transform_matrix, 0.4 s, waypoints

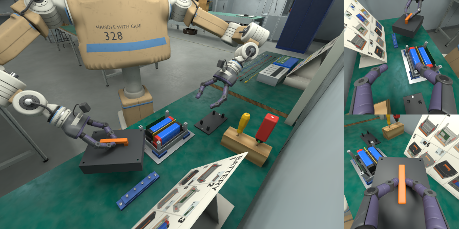R 447 -168 179, 29 71 -64, 93 -37 1, 9, tips 0 -12 145, 0 13 146. L 440 201 243, 13 -76 -64, -98 -18 0, 62, tips 0 40 146, 0 -39 146. Base. Camera 845 -131 578, -70 33 -63, 41 91 2
right matrix: 0.231 0.930 0.285 0.447 0.600 -0.367 0.711 -0.168 0.766 0.007 -0.643 0.179; gripper: 0.009; thumb: 0.000 -0.012 0.145; index: 0.000 0.013 0.146
left matrix: 0.114 -0.984 0.133 0.440 -0.632 -0.176 -0.755 0.201 0.767 0.002 -0.642 0.243; gripper: 0.062; thumb: 0.000 0.040 0.146; index: 0.000 -0.039 0.146
base: 0.000 0.000 0.000

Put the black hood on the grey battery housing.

right matrix: -0.035 0.999 -0.042 0.390 0.642 0.055 0.765 -0.033 0.766 -0.001 -0.643 0.196; gripper: 0.000; thumb: 0.000 0.013 0.130; index: 0.000 -0.027 0.120
left matrix: 0.114 -0.984 0.133 0.440 -0.631 -0.175 -0.756 0.201 0.767 0.002 -0.641 0.243
